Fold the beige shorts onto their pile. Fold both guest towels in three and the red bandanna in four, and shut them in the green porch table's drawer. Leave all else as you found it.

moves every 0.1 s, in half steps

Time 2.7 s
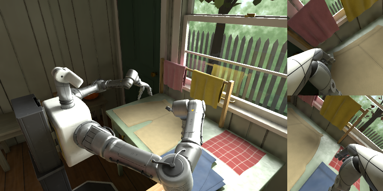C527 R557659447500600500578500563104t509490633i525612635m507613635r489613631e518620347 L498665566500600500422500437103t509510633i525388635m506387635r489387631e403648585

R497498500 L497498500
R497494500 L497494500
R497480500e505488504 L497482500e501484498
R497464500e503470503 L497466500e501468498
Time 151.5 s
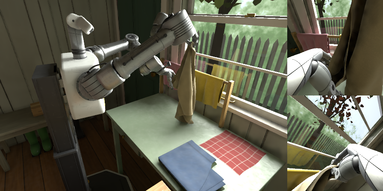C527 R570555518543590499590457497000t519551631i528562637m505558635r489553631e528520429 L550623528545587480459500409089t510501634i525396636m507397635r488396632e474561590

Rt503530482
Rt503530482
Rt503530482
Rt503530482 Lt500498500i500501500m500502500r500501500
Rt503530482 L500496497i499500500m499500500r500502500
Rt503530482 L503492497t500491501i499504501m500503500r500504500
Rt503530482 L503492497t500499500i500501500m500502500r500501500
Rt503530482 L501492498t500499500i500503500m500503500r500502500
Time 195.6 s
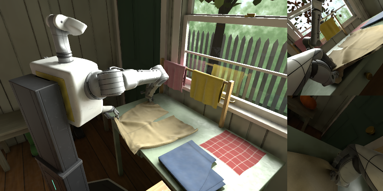C527 R511696600514599502486500599012t517542630i524567633m507572634r489571631e518596501 L441690524539592510411540478000t520445629i523432637m505440634r489443632e346621574

Rt500511496m500495499r500498500 Lt502475485
Rt499508498i499493499m500496500r500497500 Lt502475485
Rt499506498r500497500 Lt502475485
Rt500512495i499489497m500495499r500496500 Lt502475485
Rt500512495m500494499r500496500 Lt502475485
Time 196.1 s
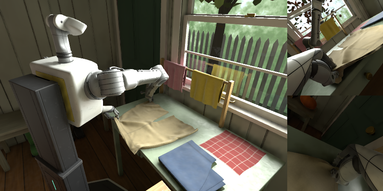C527 R511696600514599502486500599000t519548629i524563633m507566633r489567631e518596501 L441690524539592510411540478000t520445629i523432637m505440634r489443632e346621574

Rt501518492i499486495m499493499 Lt502475485
Rt501518492i499485495r500497500 Lt502475485
Rt502523488i498482493m500492497 Lt502475485
Rt502524487i497480492m500492497r500497500 Lt502475485
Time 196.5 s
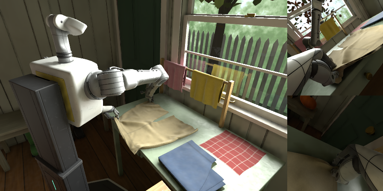C527 R511696600514599502486500599000t519550629i525563634m506562633r489562631e518595501 L441690524539592510411540478000t520445629i523432637m505440634r489443632e346621574

Rt502525487i497479492m500492497 Lt502475485
Rt502526486i497479491r500498500 Lt502475485
Rt503526485i496478490m500491496r500498500 Lt502475485
Rt503526485m500491496r500498500 Lt502475485
Rt503526485i499476490 Lt502475485
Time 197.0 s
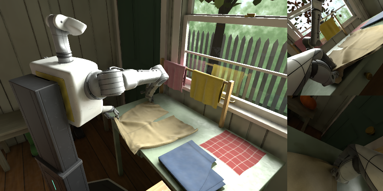C527 R511696600514599502486500599000t519550630i518564635m506559633r489559631e518595501 L441690524539592510411540478000t520445629i523432637m505440634r489443632e346621574

Rt503526485m500493497 Lt502475485
Rt503526485 Lt502475485
Rt503527485m500491496r500499500 Lt502475485
Rt503527485r500498500 Lt502475485
Rt503527485 Lt502475485
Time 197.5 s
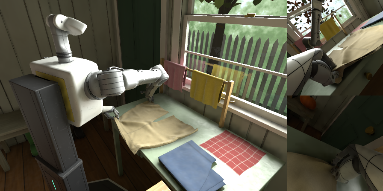C527 R511696600514599502486500599000t519551630i528562635m507560634r489557631e518595501 L441690524539592510411540478000t520445629i523432637m505440634r489443632e346621574

Rt503527485 Lt502475485
Rt503527485i494477490m499490496 Lt502475485
Rt503527485 Lt502475485
Rt503527484i496475489r500499500 Lt502475485
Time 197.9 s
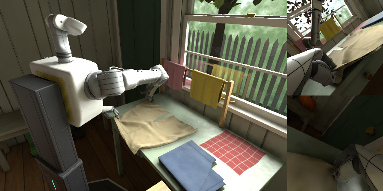C527 R511696600514599502486500599000t519551630i519565636m506558634r489557631e518595501 L441690524539592510411540478000t520445629i523432637m505440634r489443632e346621574

Rt503528483i501473488 Lt502475485
Rt503528484 Lt502475485
Rt503528484 Lt502475485
Rt503528484m500491495 Lt502475485
Rt503528484r500499500 Lt502475485
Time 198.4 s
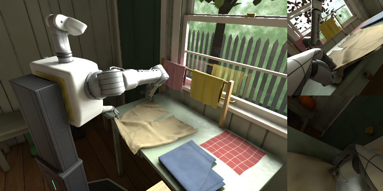C527 R511695600514599502486500599000t519552630i525564636m506559634r489556631e518595501 L441690524539592510411540478000t520445629i523432637m505440634r489443632e346621574

R498496493497500500500t503528484i495473488m500490495 L501494496503504503500t502475485
R499484489496500499500t503528483 L502486494505510504500t502475485
R502468488t503528483 L505480491506514505500t502475485
R505456488497500497500t502524487i495476490m500491496 L505476488506516508500t502475485
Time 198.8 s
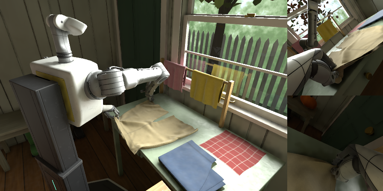C527 R511692599515599501486501599000t519552630i527564636m506559634r489555631e519591501 L441688523537592510409538485000t520445629i523432637m505440634r489443632e348618576

R507450485497502497500t501518491i495479492m500493497 L506472487506516508500t502475485
R506446484496500499500t500511496i496484494m500495498 L507470485506514505500t502475485
R507444482494500498500t500511496r500499500e499432507 L507470485506514505500t502475485e530466517
R506440484t501515493i496481493m500494497e496428507 L507468485505514507500t502475485e536460519
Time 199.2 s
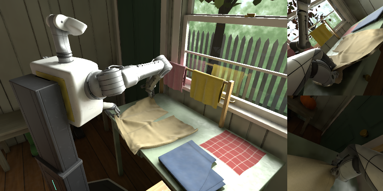C527 R513681596517599498487504599000t519552631i526564637m506559635r489555631e522579501 L443682521534593511406534497000t520445629i523432637m505440634r489443632e353612579

R508440484496502499500t502519490i495479491m500492496e496432502 L509466486506514508500t502475485
R508440481496502499500t502523488i495476490m500491496e500436497 L508466484506514508500t502475485
R509442479494500498500t503526485i496474488m499490495e504446493 L508468484506514505500t502475485
R508442481t503530482i496472487m499489494 L510470482506514505500t502475485
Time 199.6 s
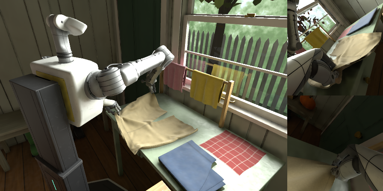C527 R515669593518598495488507599000t519552631i523564637m506559635r489554631e524566499 L444676518530595512405530508000t520445629i523432637m505440634r489443632e360604583

R511446475497502497500t503530482 L511472481508516506500t502476485
R516446469t503529482 L514470477510518506500t502476485
R519448464498502499500t503529482 L513472475512520505500t502476485
R522448461t503529482 L515472473512520505500t502476485
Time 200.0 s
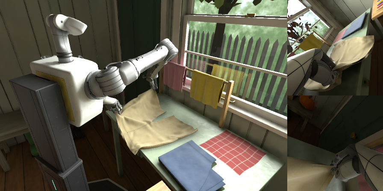C527 R517659588519598494489508599000t519553631i528563637m505558634r489554631e528556493 L447671515528595515405525520000t520445629i523432637m505441634r489443632e370598584

R522448458500502497500t503529482 L514472470512518505500t502476485
R524450455t503529482 L516472469512518505500t502476485e564460498
R526450454498502499500t503529482 L516472469512518505500t502476485e565454497
R527452455498502499500t503529482 L516474469512518505500t502476485e563456493
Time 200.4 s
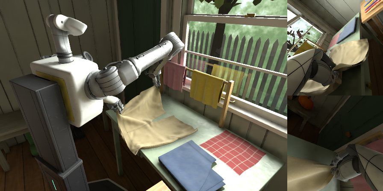C527 R524647578521598494490508599000t519553631i528563637m505558634r489554631e533546484 L451664508527594520409519537000t520445629i523432637m505441634r489443632e383590584

R527456452t503529482 L517476470512520505500t502476485e560458487
R527458452498502499500t503529482e524478452 L518478469510520503500t502476485e558458486
R529462449501502498500t503529482e531488445 L518480466512520502500t502476485e561460483
R533472442503500500500t503529482e530490439 L518484463513520500500t502476485e561466480
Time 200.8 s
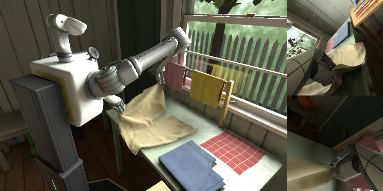C527 R530638568522597494492508599000t519553631i528563637m505558634r489554631e539540472 L455660502528593524415513551000t520445629i523432637m505441633r489443632e397582581

R537476437504500501500t503529482e528490435 L521488463513522500500t502476485
R538476435504500501500t503529482e526492431 L521488463512522502500t502476485
R538476435506500499500t503529482e523492428 L519488461512522502500t502476485
R538480435506500499500t503529482 L518490460513522500500t502476485
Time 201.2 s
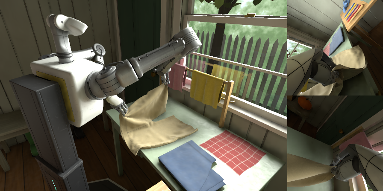C527 R539634555522598498491503600000t519553631i528563637m505558634r489554631e546539455 L460658494532591528425506565000t520444629i523432637m505441633r489443632e411575574

R537482434504500501500t503529482 L519492461513522500500t502476485
R537486434504500501500t503529482 L521492463512520502500t502476485
R537494437506500502500t503529482 L519496464510520503500t502476485
R537504437507500501500t503529482 L518502463510520503500t502476485
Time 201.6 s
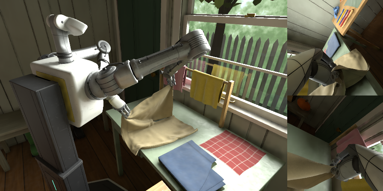C527 R547631541521598503491499600000t519553631i528563637m505558634r489554631e550539437 L465657486535588531436499577000t520444629i523432637m505441633r489443632e423568566

R536510439507498501500t503528484i493473488 L519506464507518504500t502476485e543472461
R536514439509498502500t502521489i493477490m501492496 L519508464506518505500t502476485e540474458
R536518439510498501500t501513494i495481493m501495498 L518508466509518505500t502476485e537480458
R533520439508498499500t500509496i500483494m500496498 L517510464509518505500t502476485e537482455
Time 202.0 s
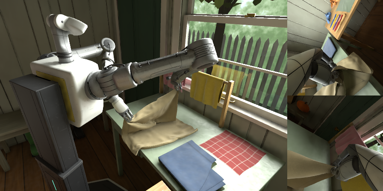C527 R556634528520597510490492599000t519552631i521565637m506557635r489554631e552545420 L470659479536587532447491584000t520444629i523432637m505441633r489443632e433563557

R533520442507498501500t500511495i501481493m500496498 L517510464507518504500t502476485
R531520445509498502500t500510496i498482494 L517510467506518505500t502476485
R519512464t500510496 L509506479505512504500t502476485
R507504485t500512495i497482493 Lt502476485
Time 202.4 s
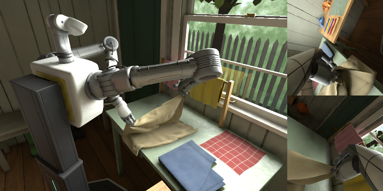C527 R563638517519597516489486598000t519552631i525564637m506557635r489554631e552551408 L474661472537587533457485589000t520444629i523432637m505441633r489443632e439560548

R497498500t501513494r500499500 L496498499t502476485
Rt500511496i498483494 Lt502476485
Rt500510496 Lt502476485
Rt500510496 Lt502476485
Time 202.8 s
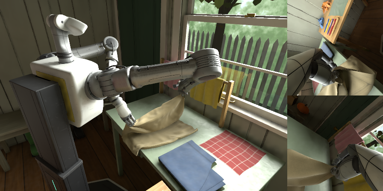C527 R563639518519597515489487598000t519552632i526564637m506557635r489553631e552551408 L474661473537587532458485589000t520444629i523432637m505441633r489443632e439560548

Rt500511496 L497498497t502476485
R496496502t500511496 L496498499t502476485
Rt500511495 Lt502476485
Rt500511495i496482494m500495498 Lt502476485
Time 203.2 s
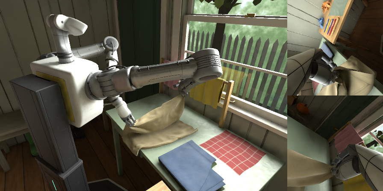C527 R563638518519597515489487598000t519552632i527564637m506558635r489553631e552551408 L474661472537587532458485589000t520444629i523432637m505441633r489443632e439560548

R496498499t500511495 Lt502476485
Rt500511495 Lt502476485
Rt501512495r500499500 Lt502476485
Rt501512495 Lt502476485
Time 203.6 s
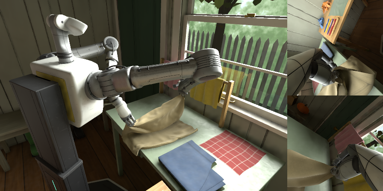C527 R563639518519597515489487598000t519551632i526564637m506557635r489553631e552551408 L474661472537587532458485589000t520444629i523432637m505441633r489443632e439560548

Rt501512495 Lt502476485
Rt501512495m500495497 Lt502476485
Rt501512495 Lt502476485e496504507
Rt501512495 Lt502476485e485536524
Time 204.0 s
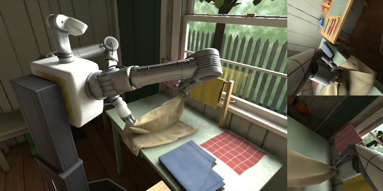C527 R563638518519597515489487598000t519551632i526564637m506557635r489552631e552551408 L474661472537587532458485589000t520444629i523432637m505441633r489443632e439560549

Rt501512495 Lt502476485e471570544
Rt501512495 Lt502476485e466584547
Rt501512495 Lt502476485e464586540
Rt501512495 Lt502476485e462592533
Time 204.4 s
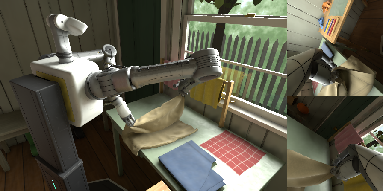C527 R563639518519597515489487598000t519551632i526564637m506557635r489552631e552551408 L474661472537587532458485589000t520444629i523432637m505441633r489443632e433577558

Rt501512495 Lt502476485e458602525
Rt501512495 Lt502476485e456604518
Rt501512495 Lt502476485e455602510
Rt501512495 Lt502476485e453604503
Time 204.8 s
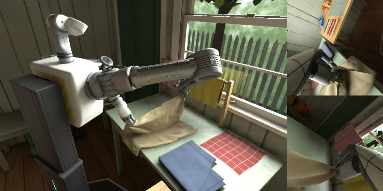C527 R563638518519597515489487598000t519551632i526564637m506557635r489552631e552551408 L474661472537587532458485589000t520444629i523432637m505441633r489443632e423599562

Rt501512495 Lt502476485e452608492
Rt501512495 Lt502476485e451610480
Rt501512495 Lt502476485e452608470
Rt501512495 Lt502476485e452606460
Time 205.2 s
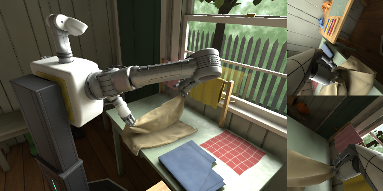C527 R563638518519597515489487598000t519551632i526564637m506557635r489552631e552551408 L474661472537587532458485589000t520444629i523432637m505441633r489443632e412622558

Rt501512495 Lt502476485e454604449
R498498499t501512495 L497498497t502476485e458592444
R505508488503500500500t501512495 L501504490504504501500t502476485
R514518477507498501500t501512495 L506510484506508502500t502476485
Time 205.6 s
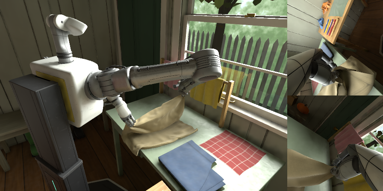C527 R563639518519597516488486598000t519551632i526564637m506557635r489552631e552552407 L474661472537587532458485590000t520444629i523432637m505441633r489443632e405639549

R523530467507498501500t501514494i496481493 L511516478507510504500t502476485e531482494
R528536461508498499500t501514494 L512518473507512504500t502476485
R527540458508498499500t501513494i497482493 L513520472505512504500t502476485
R528542453507500501500t501514494i497481493 L514522470505512504500t502476485
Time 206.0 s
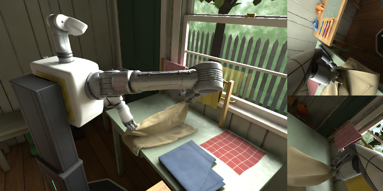C527 R569647510519596522487480597000t519552632i526564637m506557635r489552631e552562399 L477666467537587533467479592000t520444629i523432637m505441633r489443632e411637546

R530544455507500501500t501518491i496479491m500493496 L513524469505512504500t502476485
R530546455507498501500t502522489i495477490m500492496 L513524469505512504500t502476485
R526546459507498501500t503525486i494475489m500491495 L512524473505512504500t502476485
R521544465508498499500t503528484i493473488m500490495 L511524478506512502500t502476485
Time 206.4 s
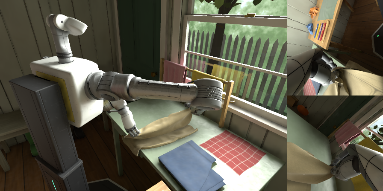C527 R575656501518595526486476596000t519552632i529562637m506557635r489552631e550574390 L480671461537586534475474593000t520444629i523432637m505441633r489443632e417636542

R517544473507500501500t504532481i491472487m500489494 L507524482506508502500t502476485e515506479
R511546481506500502500t504531481 L504522485505506504500t502476485e506514477
R507546485504500501500t503529483i493473487 L505524488503506503500t502476485e504512480
R507548485504500501500t502522488i494477490m499491495 L505524488504506501500t502476485
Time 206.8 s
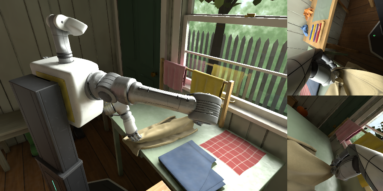C527 R579667496516594531486471595000t519552632i527563637m507557635r489552631e548585386 L483677457537586535482470594000t520444629i523432637m505441633r489443632e419638537

R507550485504500501500t501514494i495481493m499494497 L503526490506506502500t502476485
R506550487504500501500t501511495i496483494m499495497 L503526490506506502500t502476485
R506548487504500501500t501512495 L502524488504506501500t502476485
R505544488504500501500t501514494i497481493m500494497 L502524491504506501500t502476485
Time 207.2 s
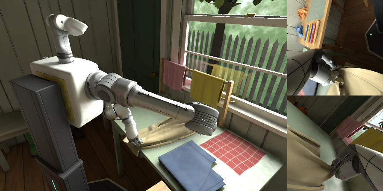C527 R582679493515593534486468594000t519552632i525564637m506557635r489552631e546596385 L484683455537585537486465593000t520444629i523432637m505441633r489443632e422638534

R505540491504498501500t501512495i497482493m500495497 L502522491503506503500t502476485
R505538491504498501500t501512494 L502518491503506503500t502476485
R504530493504500501500t501512494 L501516493506506502500t502476485
R501524493504500501500t501512495 L499512494506506502500t502476485
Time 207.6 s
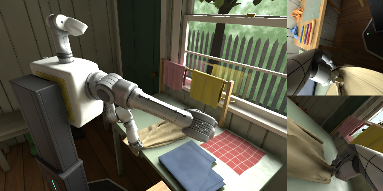C527 R583687491513592538486464592000t519551632i526563637m506557635r489552631e545604386 L485688454538584539491462592000t520444629i523432637m505441633r489443632e424637532

R499512494t501512495 L498506496t502476485
Rt501512495 Lt502476485
Rt501512495 L497498500t502476485
Rt501512495 Lt502476485
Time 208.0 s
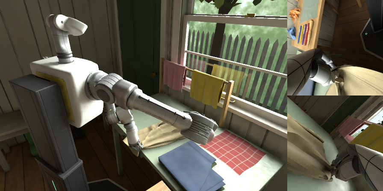C527 R583689491513591539486463592000t519551632i526563637m506557635r489552631e544606386 L485689453538584539493461592000t520444629i523432637m505441633r489443632e424637531

Rt501512495 Lt502476485
Rt501512495 Lt502476485
R497498500t501512495 Lt502476485
Rt501512495 L497498500t502476485
Rt501512495 Lt502476485
R497496500t501512495 Lt502476485
Rt501512495 Lt502476485
Rt501512495 Lt502476485
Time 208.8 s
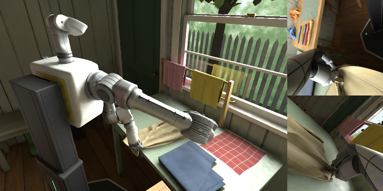C527 R583689491513591539486463592000t519551632i526563637m506557635r489552631e544606387 L485689453538584539493461592000t520444629i523432637m505441633r489443632e424637532

Rt500510496i497484494m500496498r500501500 Lt502479488i498528489m501507497
Rt499502499i498490496m500499499r500504500 Lt499493497i500520493m501503499r500498500
Rt498492502i498496498m500503500r500508500 Lt497510503i497509497m501499501r500496500
Rt498488502i498498498m500504500r500509500 Lt497516505i493502499m501497501r500495500
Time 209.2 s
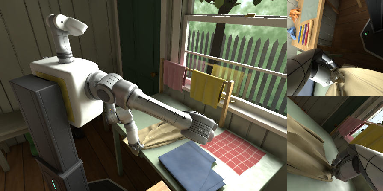C527 R583689491513591539486463592000t519550632i526564637m506558635r489556631e544606387 L485689453538584539493461592000t520446630i528435636m506441634r489441632e424637532

Rt498487503m501504500 Lt497517506m501497502
Rt498491502i500499499m501503500 Lt497514504i498504499
Rt499495501i500502500m500503500r500503500 Lt499508501i499498500m500497500r500497500
Rt500498500i500503500m500503500r500503500 Lt500502499i500497500
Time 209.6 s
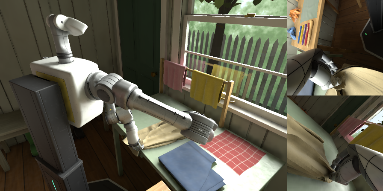C527 R583689491513591539486463592010t516537635i525562635m507563635r489564631e544606387 L485689453538584539493461592012t516465635i524438635m507437635r489436632e424637532

Lt500499499
Li501499500
Rt500498499i500503500m500502500r500502500 Lt500502500i501497500m500497500r500497500
Rt500497499m500503500r500503500
Rt500498500m500502500
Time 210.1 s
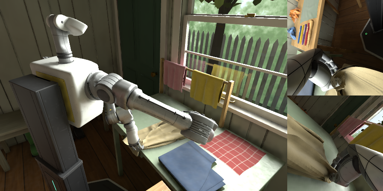C527 R583689491513591539486463592015t516535634i525566635m507566635r489567631e544606387 L485689453538584539493461592015t516465634i525434635m507433635r489433632e424637532

hold
Rt499497500i500503500m500503500r500503500 Lt500503500i500497500m500497500r500497500
hold
hold
hold
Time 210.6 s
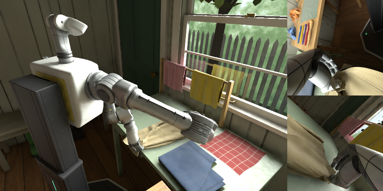C527 R583689491513591539486463592022t516532634i525570635m507570635r489571631e544606387 L485689453538584539493461592022t515468634i525430635m507430635r489430632e424637532

Rt499496500i500503500m500503500r500503500 Lt499503500i500497500m500497500r500497500
hold
hold
hold
Rt500497500i500503500m500503500r500503500 Lt500503500i500497500m500497500r500497500
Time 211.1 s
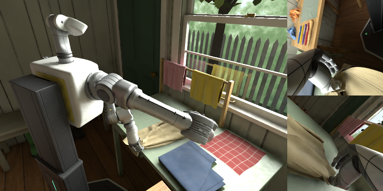C527 R583689491513591539486463592028t515528634i525573635m507573635r489573631e544606387 L485689453538584539493461592027t515471634i525428635m507427635r489427632e424637532

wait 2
Lt500502500
Rt499497500i500503500m500503500r500503500 Lt499503500i500497500m500497500r500497500
Lt499504500
Li500497500
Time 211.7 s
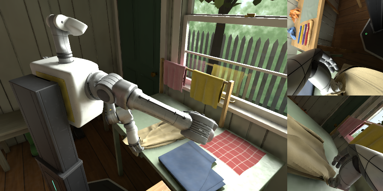C527 R583689491513591539486463592036t514525634i525577635m507577635r489578631e544606387 L485689453538584539493461592036t514475634i525423635m507423635r489423632e424637532

Ri500501500
R497494497t500498500i500502500m500502500r500502500 L497494500497498500500t500502500i500498500m500498500r500498500
R495486493 L497486500495496503500
R495476491t499497500i500503500m500503500r500503500 L496476502492494506500t500503500i500497500m500497500r500497500
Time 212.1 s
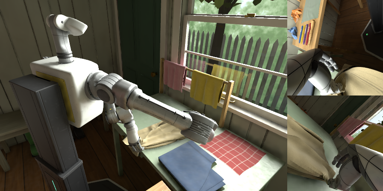C527 R583688491513591539486463592041t514522634i525580635m507580635r489580631e544605386 L485688453536585538492463592041t514478634i525420635m507420635r489420632e424637532

R493468489 L494470501492494506500
R490466487t499497500i500503500m500503500r500503500 L494466501492494506500t500503500i500497500m500497500r500497500
R492464485 L496462502492492506500e516470518
R493464484t499497500i500503500m500503500r500503500 L495462503492492506500t500503500i500498500m500498500r500497500e525452526
